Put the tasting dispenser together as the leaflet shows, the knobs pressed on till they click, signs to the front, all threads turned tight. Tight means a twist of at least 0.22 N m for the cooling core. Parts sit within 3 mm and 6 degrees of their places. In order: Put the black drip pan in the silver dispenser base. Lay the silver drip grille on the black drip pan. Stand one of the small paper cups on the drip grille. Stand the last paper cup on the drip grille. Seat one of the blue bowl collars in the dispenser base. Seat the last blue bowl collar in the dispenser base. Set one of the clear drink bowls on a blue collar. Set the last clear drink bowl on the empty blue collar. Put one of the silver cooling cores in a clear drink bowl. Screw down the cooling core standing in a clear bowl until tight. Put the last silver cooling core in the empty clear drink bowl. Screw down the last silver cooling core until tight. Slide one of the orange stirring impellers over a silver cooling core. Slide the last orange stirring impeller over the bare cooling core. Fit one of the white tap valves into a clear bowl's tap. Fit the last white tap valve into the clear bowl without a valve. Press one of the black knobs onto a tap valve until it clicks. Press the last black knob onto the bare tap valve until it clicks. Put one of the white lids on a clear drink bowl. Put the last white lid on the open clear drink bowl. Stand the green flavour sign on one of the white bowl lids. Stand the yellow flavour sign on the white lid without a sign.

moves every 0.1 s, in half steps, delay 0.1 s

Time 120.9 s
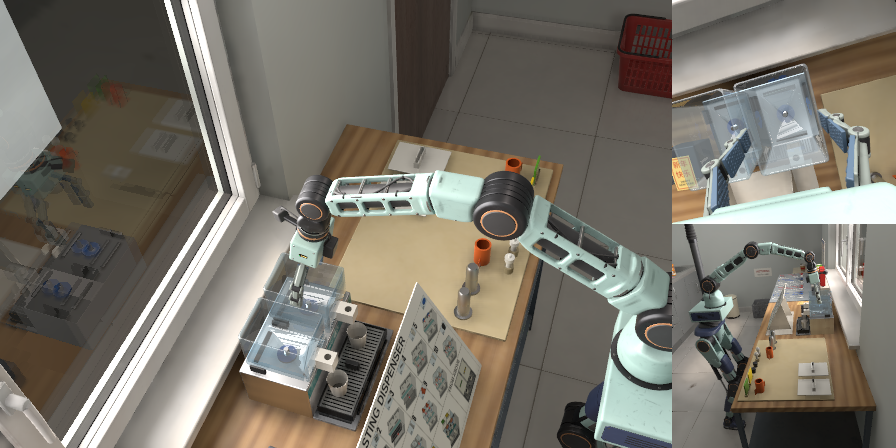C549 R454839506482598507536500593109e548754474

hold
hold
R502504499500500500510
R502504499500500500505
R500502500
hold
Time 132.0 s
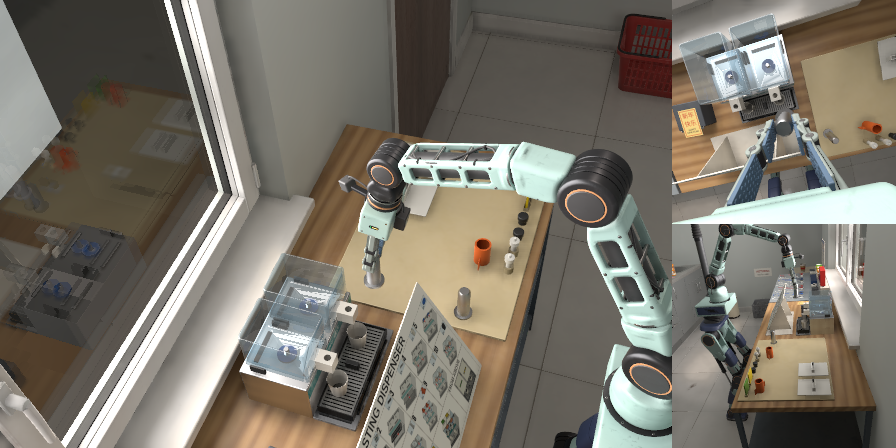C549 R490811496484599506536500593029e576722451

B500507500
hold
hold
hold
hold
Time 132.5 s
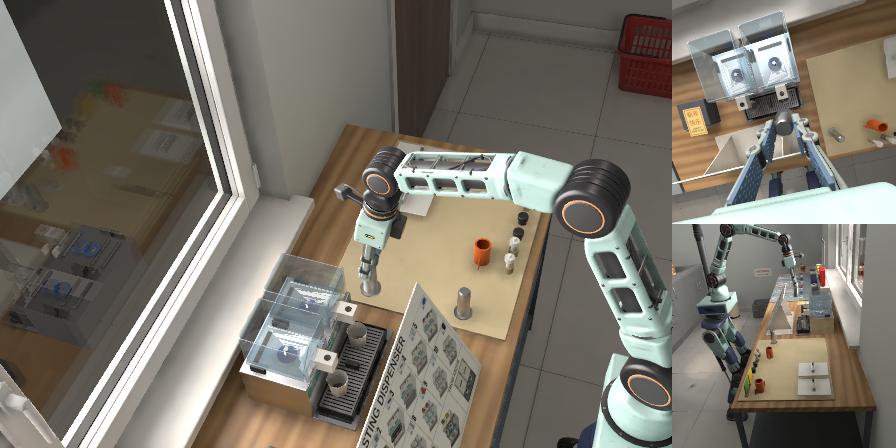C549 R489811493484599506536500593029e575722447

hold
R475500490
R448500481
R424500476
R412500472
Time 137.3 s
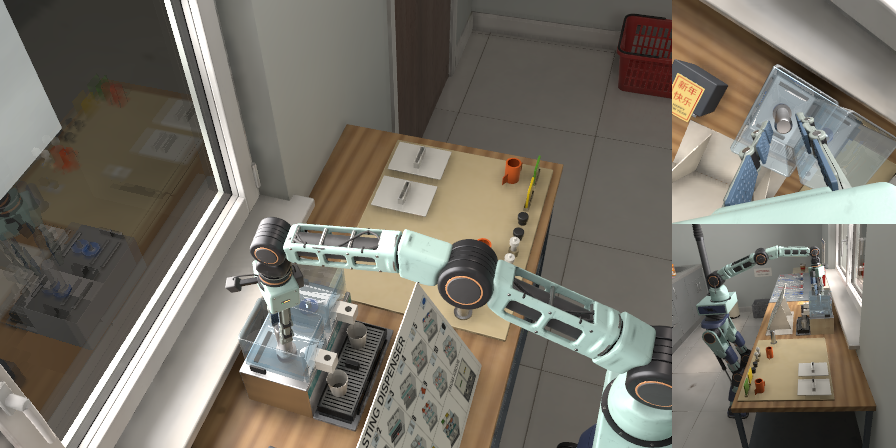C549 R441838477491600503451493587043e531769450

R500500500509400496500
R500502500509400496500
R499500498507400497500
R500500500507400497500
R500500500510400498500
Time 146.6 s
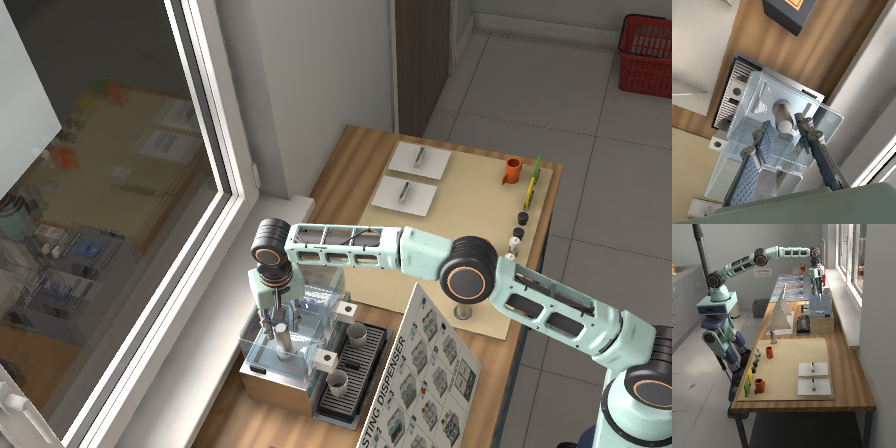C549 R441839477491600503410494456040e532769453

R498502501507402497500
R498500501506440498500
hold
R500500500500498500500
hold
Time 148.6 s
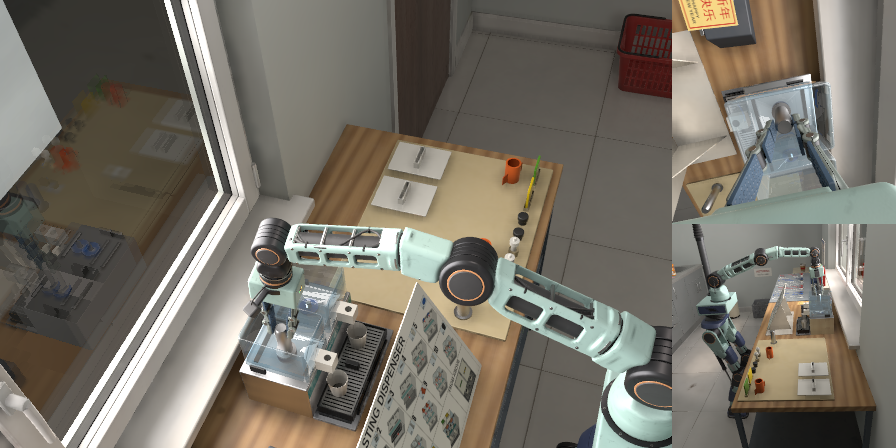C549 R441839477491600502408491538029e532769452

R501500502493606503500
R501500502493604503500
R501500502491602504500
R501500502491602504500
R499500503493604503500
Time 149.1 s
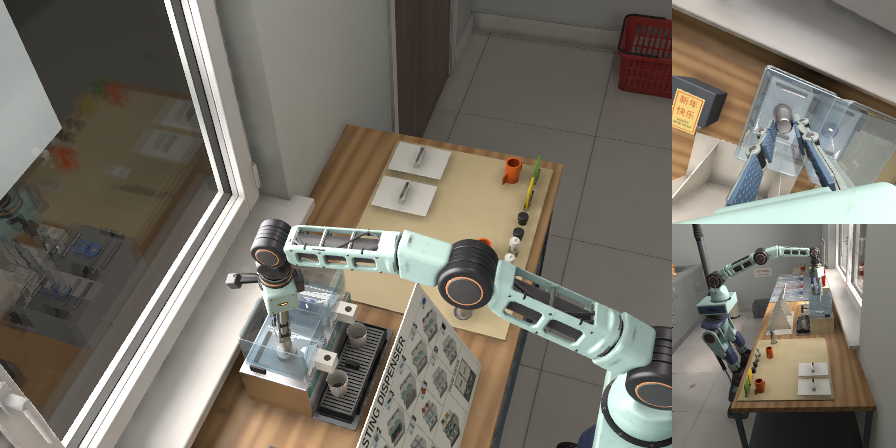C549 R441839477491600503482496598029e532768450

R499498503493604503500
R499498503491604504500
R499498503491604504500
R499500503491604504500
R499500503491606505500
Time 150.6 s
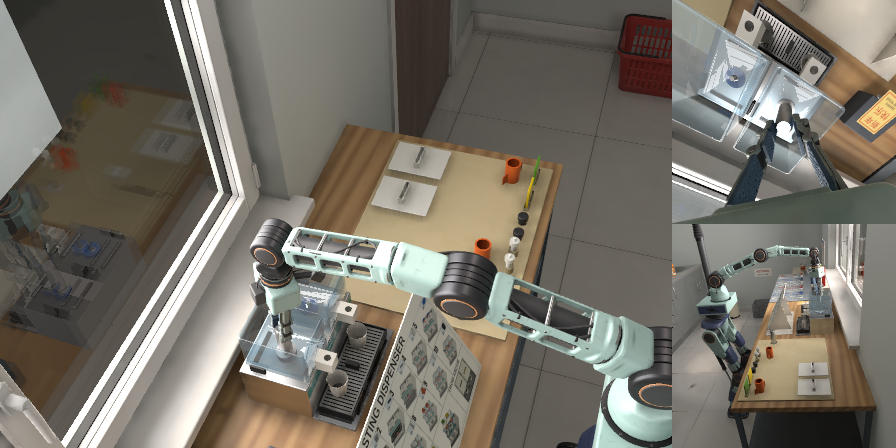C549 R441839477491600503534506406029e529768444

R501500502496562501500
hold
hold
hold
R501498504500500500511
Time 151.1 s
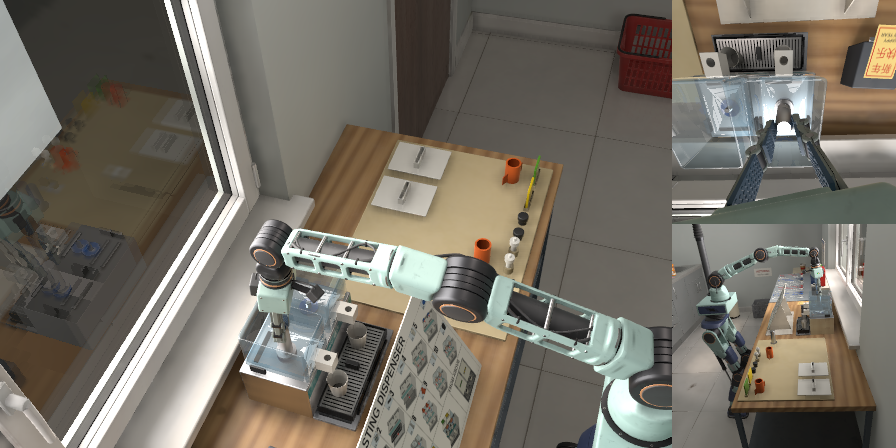C549 R441839477491600503488502401029e529768442

hold
R501500502
hold
R499502496502476499500
R499500498506434498500
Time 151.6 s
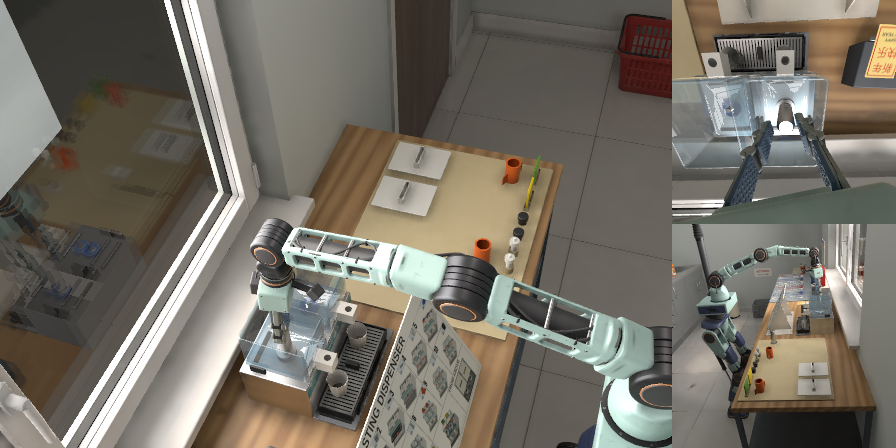C549 R441839478491600503487502401040e529768443

R500500500507406497500
R500500500507396497500
R500500500509396496500
R500498500509394496500
R500500500509396496500
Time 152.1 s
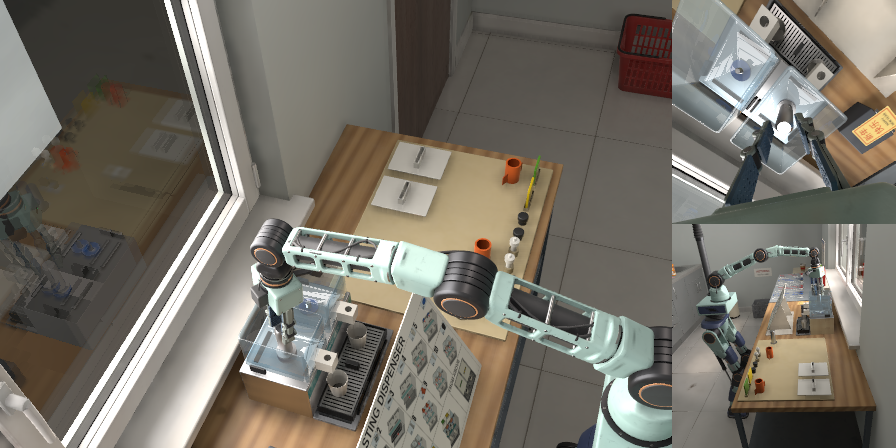C549 R441839477491600503564508424040e530768444

R500500500509396496500
R500500500507396497500
R500500500507398497500
R501500502509398496500
R500500500509396496500
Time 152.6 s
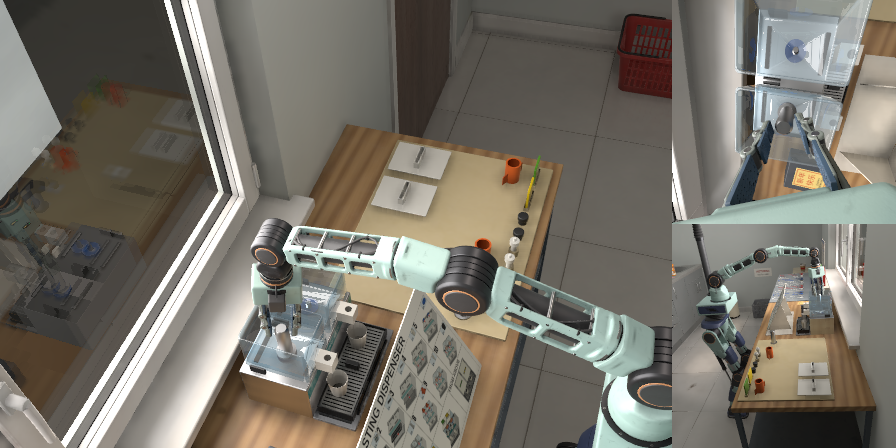C549 R441839477491600503599509512040e530768446

R500500500509396496500
R500500500509396496500
R500500500509398496500
R500500500509396496500
R500500500507396497500
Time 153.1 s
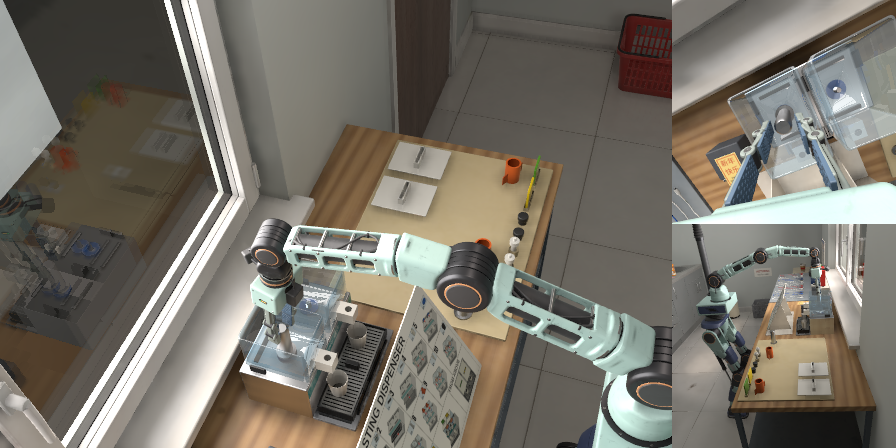C549 R441839477491600503544501590040e531768448

R500500500507396497500
R500500500509398496500
R499500498509398496500
R500500500509398496500
R501500502509398496500
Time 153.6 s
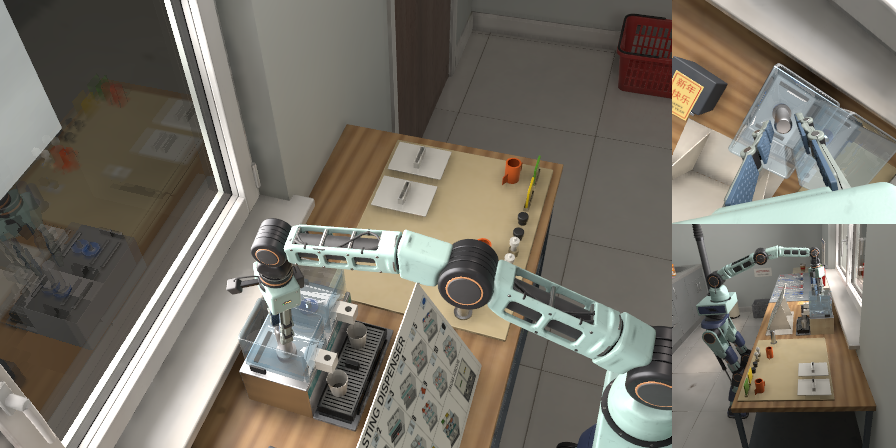C549 R441839477491600503448493585040e531768450

R500500500509396496500
R499502498509396496500
R500502500509396496500
R500500500507396497500
R500498500507396497500e506502515
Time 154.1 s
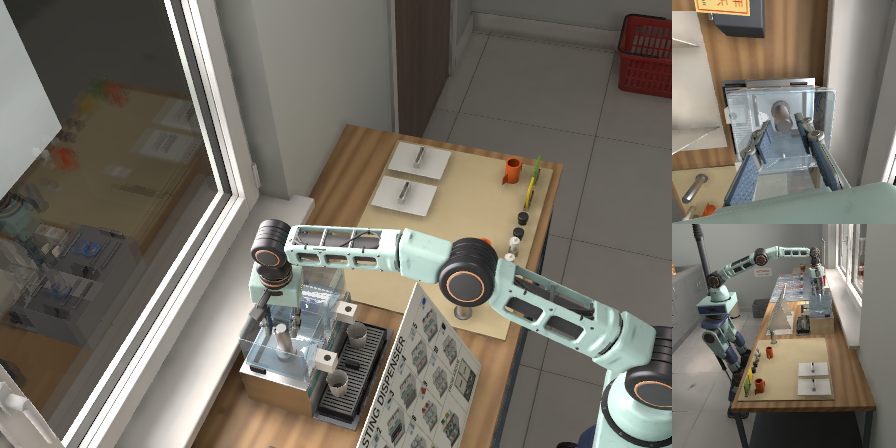C549 R441839477492600503400491504040e532769452

R500500500509398496500
R500500500509396496500
R500500500507396497500
R500500500506420498500
R500500500504464499500
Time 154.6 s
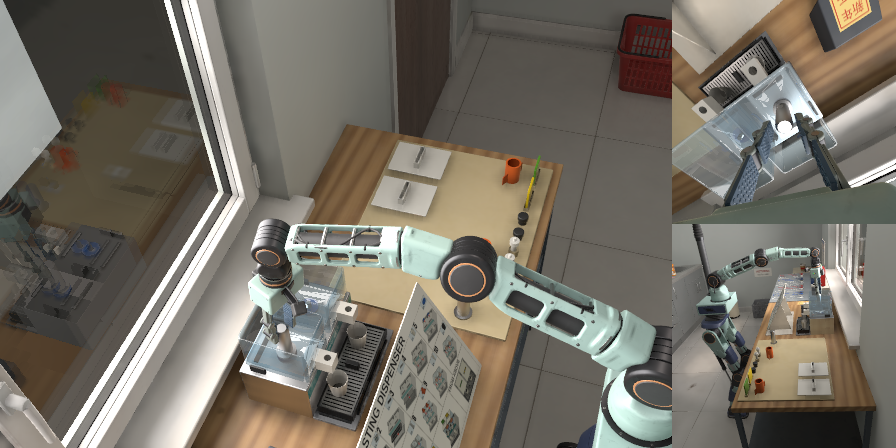C549 R441839477492600503443498418040e532770455

hold
hold
hold
R500500500500500500486
hold
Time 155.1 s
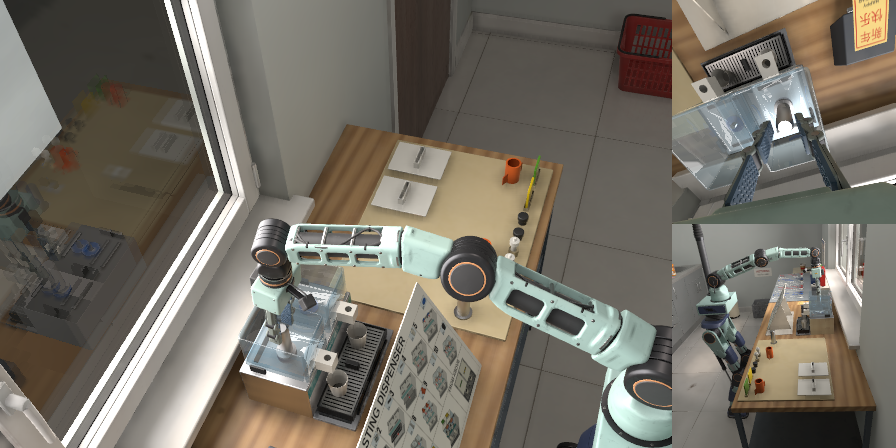C549 R441839477492600503457499410040e532770455

hold
hold
R501500502498524501495
R501500502494566502500
R501500502493594503500
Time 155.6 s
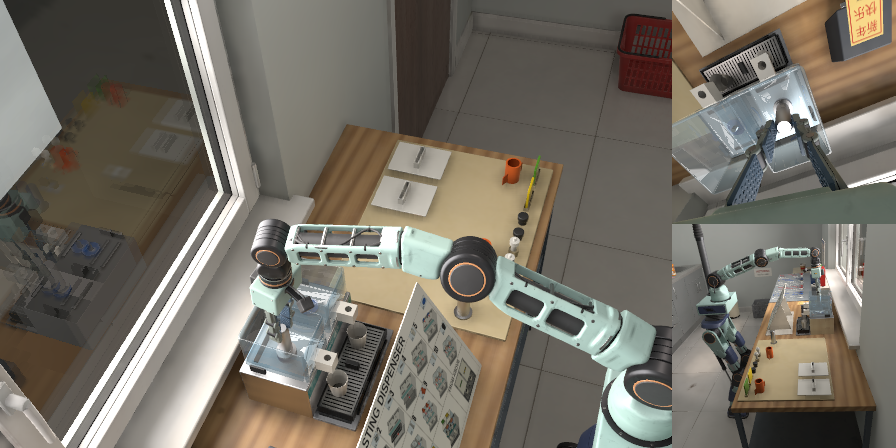C549 R441839477492600503445498417029e532770455

R501500502491602504500
R501500502491604504500
R501500502491604504500
R501500502491604505500
R501500502493604505500
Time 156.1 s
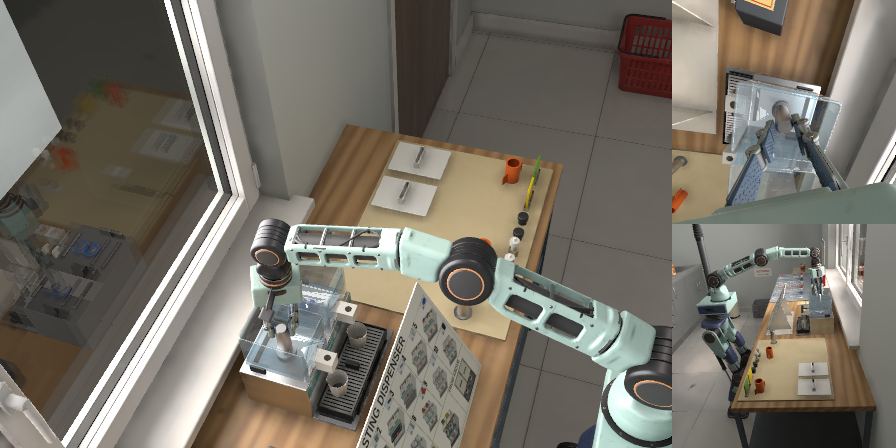C549 R441839477492600503400492499029e532770453

R499500503493606503500
R499500503491602504500
R501500502491602504500
R501500502493604503500
R501500502493604503500
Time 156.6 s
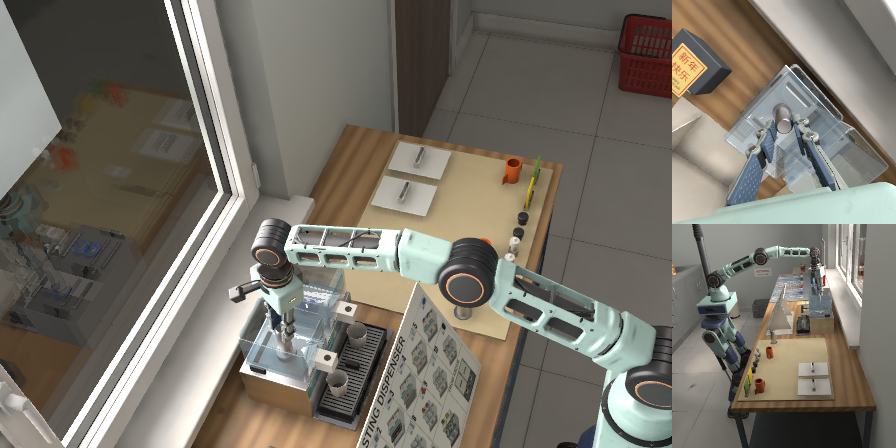C549 R441839477491600503445493583029e532768451

R501500502493604503500
R501500502491604504500
R499500503491604504500
R499498503493602503500
R499498503491606504500
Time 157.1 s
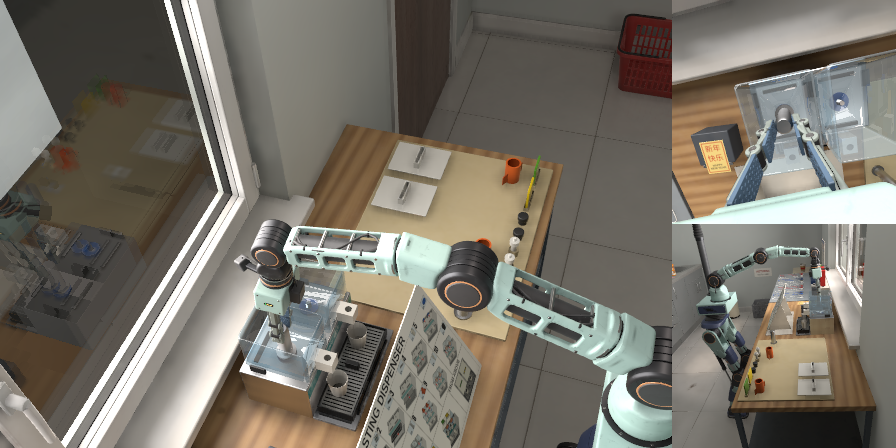C549 R441840477492600503540501592029e531768449

R499498503491604505500
R499498503491604505500
R499498503491606504500
R501500502491604504500
R501500502491604505500
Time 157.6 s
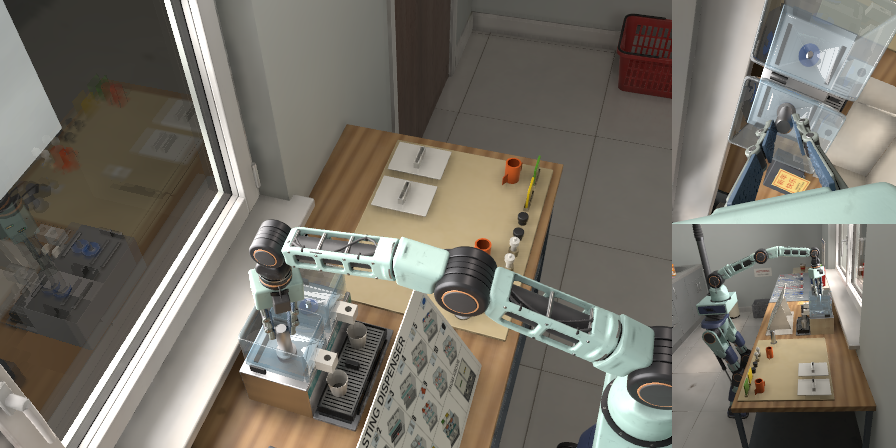C549 R441840477492600503598507516029e530769447

R501500502493602505500
R500500504493604503500
R501500504491606504500
R501500504491604505500
R501500502493604503500
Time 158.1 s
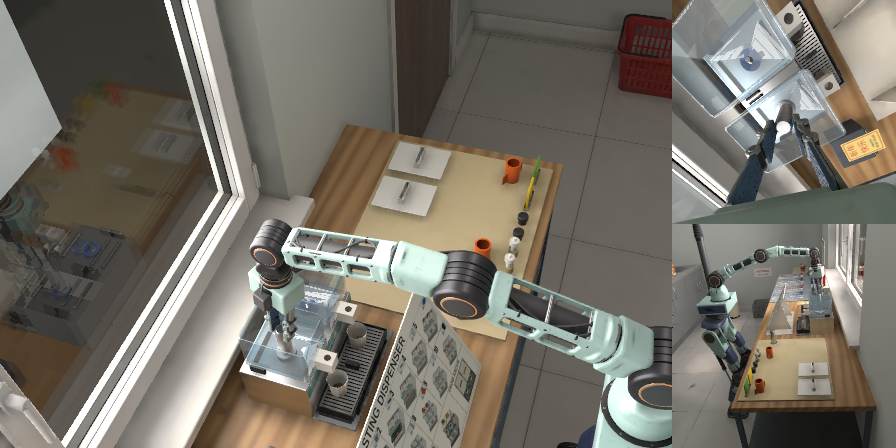C549 R441840477491600502567508426029e529768445

R501500502492604501500
R501500502493606503500
R501498504494580502500
R501498502498538501500
hold
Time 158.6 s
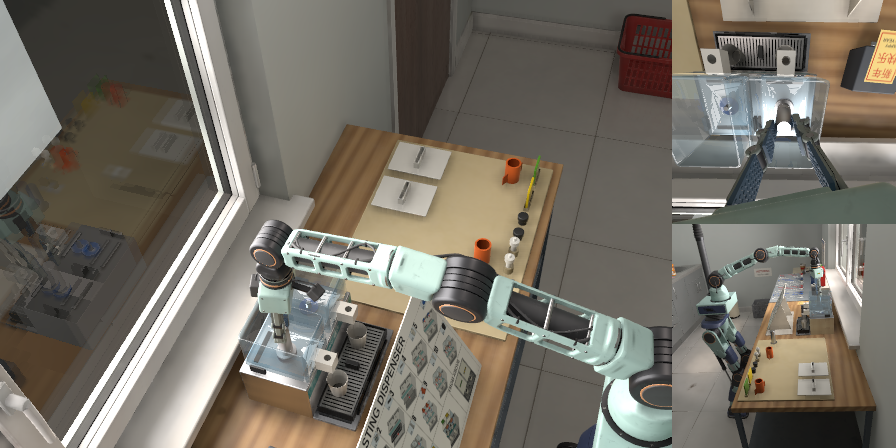C549 R441840477492600503489502401029e529768443

hold
R501498504500500500511
hold
R501500502
hold
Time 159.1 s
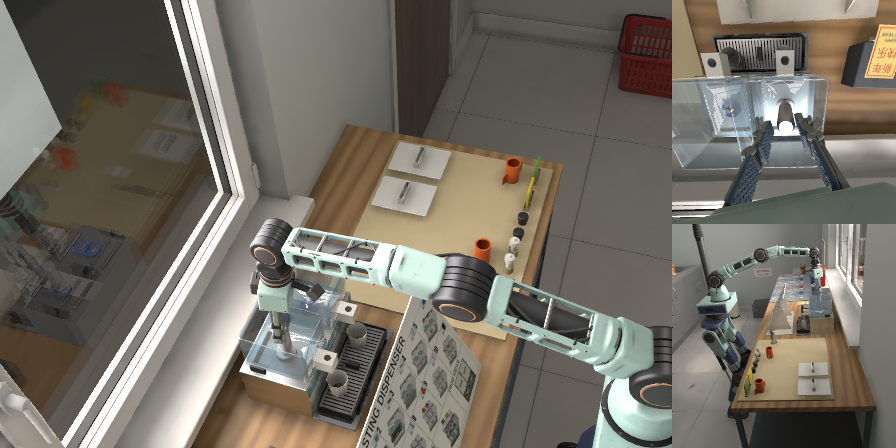C549 R441839478491600503487502401040e529769443

R499502496500492500500
R499500498504456499500
R500500500507416497500
R500500500507398497500
R500500500507398497500
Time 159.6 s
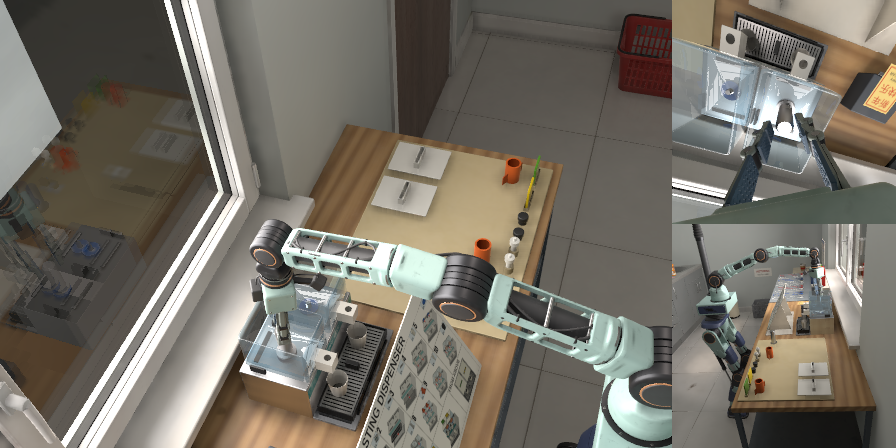C549 R441840477492600503530505405040e529769443

R500498500509398496500
R500500500510396498500
R500500500507396497500
R500500500509394496500
R500500500509396496500
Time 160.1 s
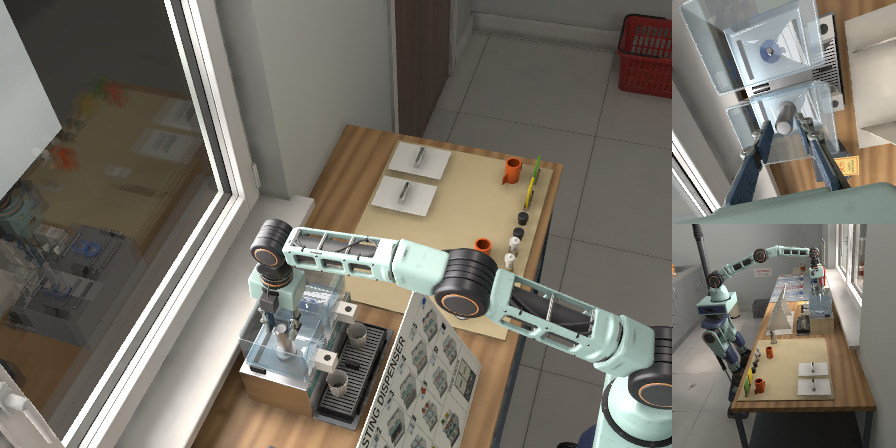C549 R441840477491600503596509473040e530768445

R500500500509396496500
R500500500507396497500e505502518
R500500500507396497500
R501500502509396496500
R499500498509396496500
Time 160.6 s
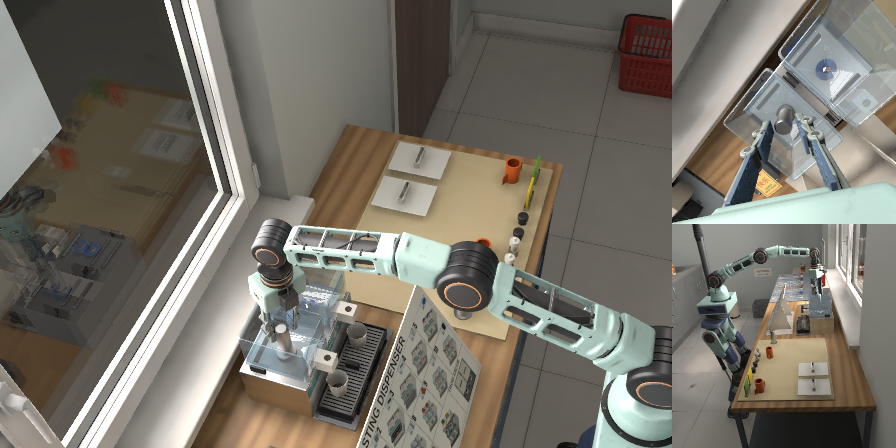C549 R441840478491600503575505566040e531768448

R499500498509396496500
R501500502509398496500
R502500499509396496500
R499500498507398497500
R499500498509396496500
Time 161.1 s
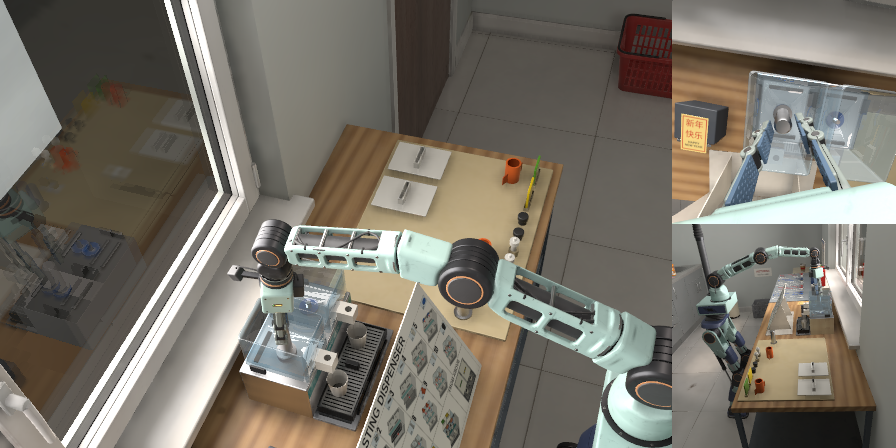C549 R441840477491600503486496599040e532768450

R501500502509396496500
R500500500509394496500
R500500500509394496500
R500502500509396496500
R500502500507398497500
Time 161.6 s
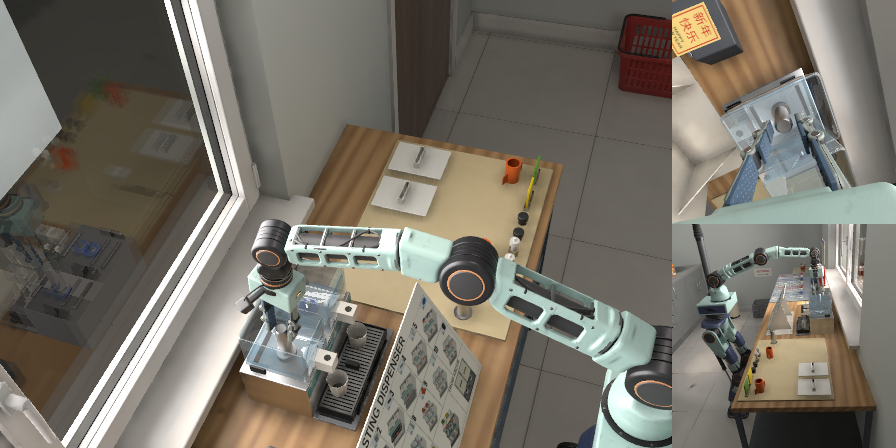C549 R441839477491600503410491542040e532768452

R500500500507398497500
R500498500509396496500
R500498500509396496500
R500500500509398496500
R500500500508398499500
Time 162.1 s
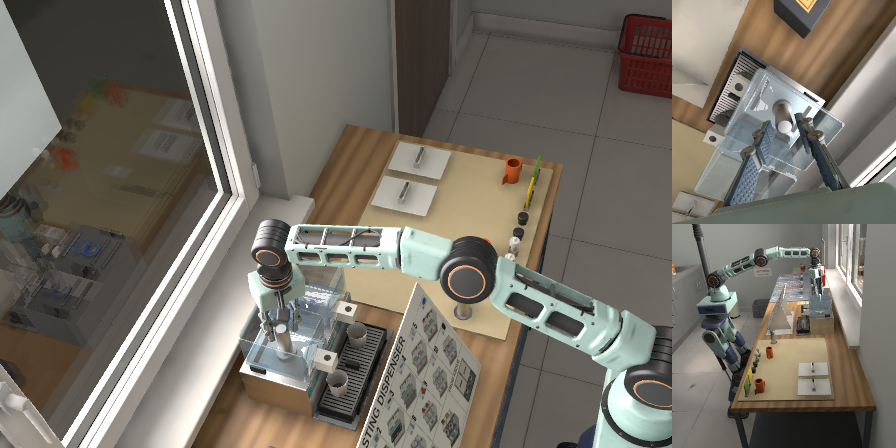C549 R441840477492600503415495447040e532770454

R500500500508402499500
R500500500506440498500
R499500498502480499500
hold
hold
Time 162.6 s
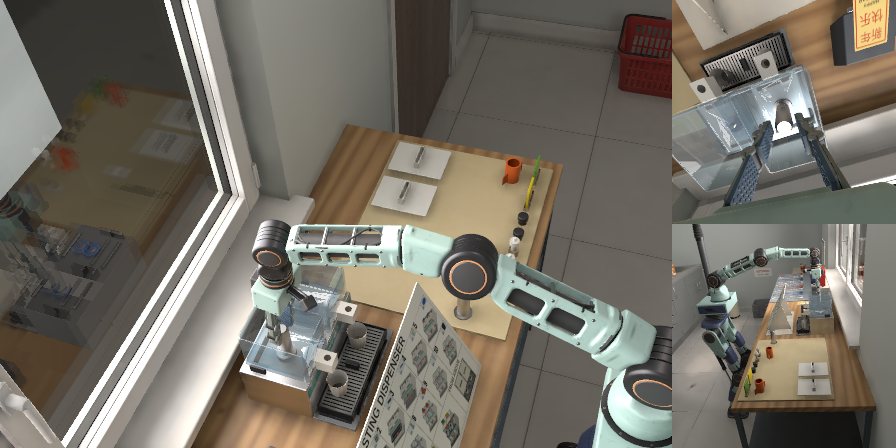C549 R441840477491600503457499410040e533769455

hold
hold
R500500500500500500486
hold
hold
hold
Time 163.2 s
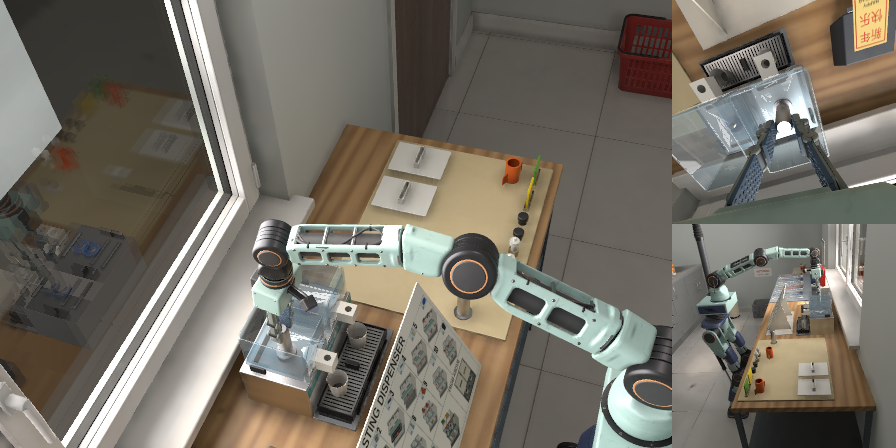C549 R441840477491600503457499410029e533769455

R501500502498524501495
R501500502494566502500
R499500503493594503500
R499500503491602504500
R501500502491604504500
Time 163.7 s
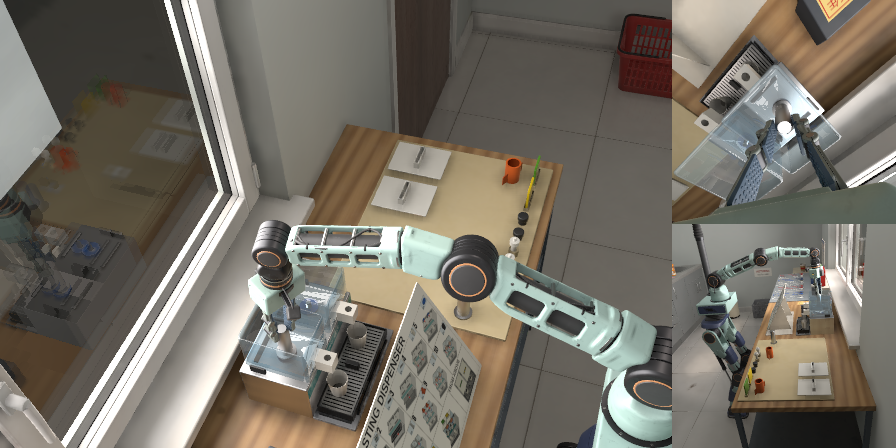C549 R441840477491600503418495444029e533769454

R501500502491604504500
R501500502491604504500
R501500502491604504500
R501500502491604504500
R501500502493604503500
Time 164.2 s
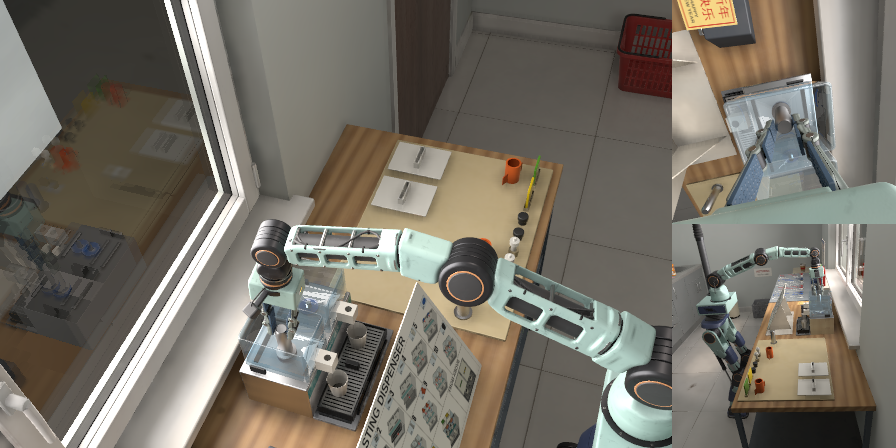C549 R441840477492600503408491539029e532769452

R501500502493604503500
R501500502493604503500
R501500502491602504500
R501500502491602504500
R499500503493602503500
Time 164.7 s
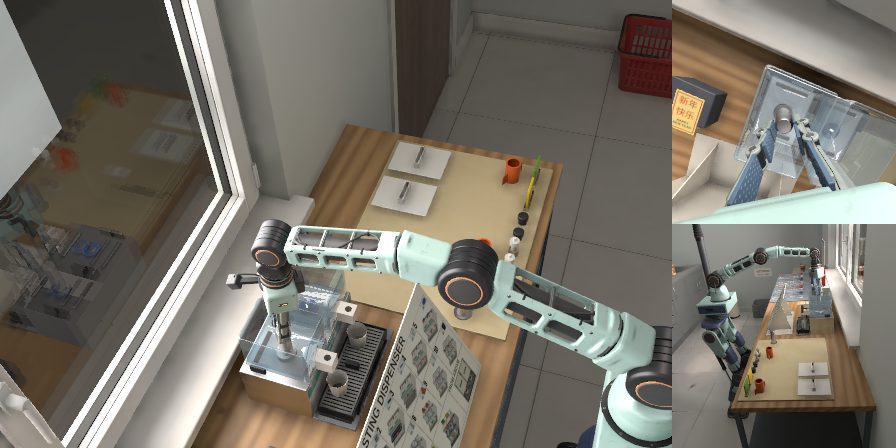C549 R441840477491600503482496598029e531768450

R499500503493604503500
R499500503493604503500
R499500503491604504500
R499500503491604504500
R499500503491604505500
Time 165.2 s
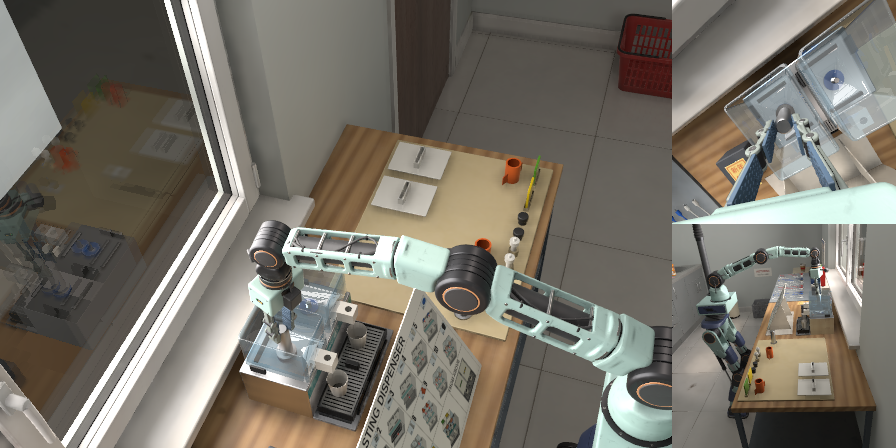C549 R441840477492600503572504569029e530769448

R499500503491606505500
R500500504491604505500e501494502
R500500504491602504500
R500500504491604505500
R501500502493604505500
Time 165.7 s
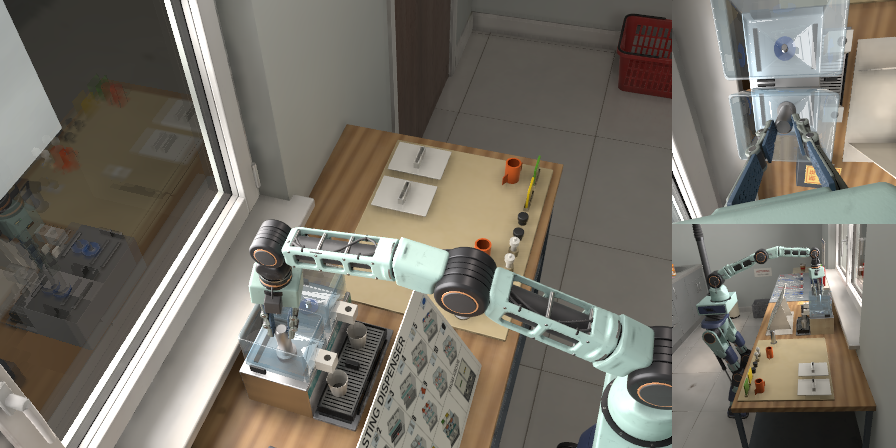C549 R441840477492600502597508477029e530769447

R501500502493604503500
R501500504493604503500
R501500504493604503500
R501500504493604503500
R501500502493602503500
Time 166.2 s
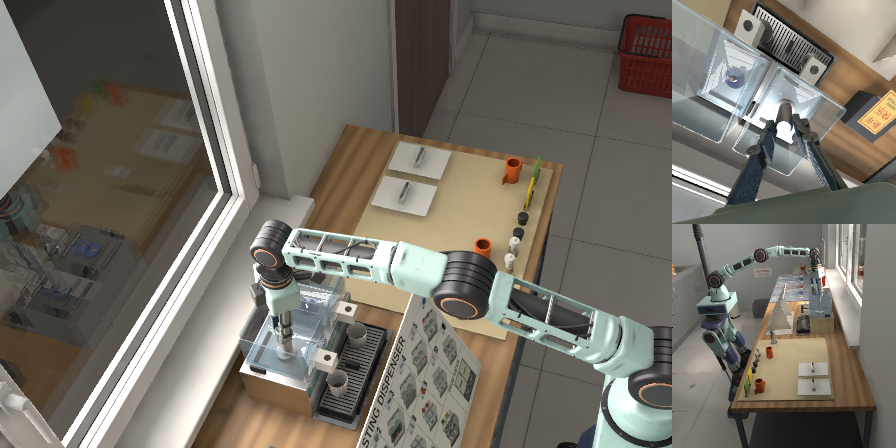C549 R441840477491600503533505406029e529768444

R501500502494580502500
R501500502498538501500
hold
hold
R501500504500500500511
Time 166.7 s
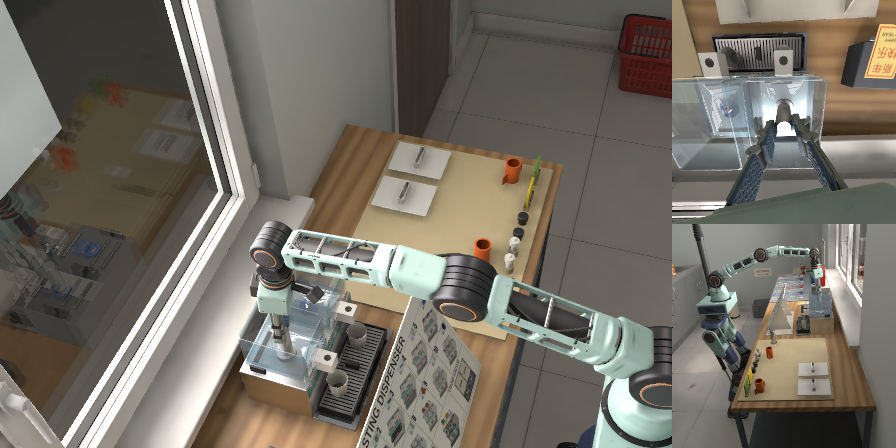C549 R441840477491600503487502401029e529768443

hold
R500500500
R499500496500498500500
R499500498500492500500
R500500500504458499500
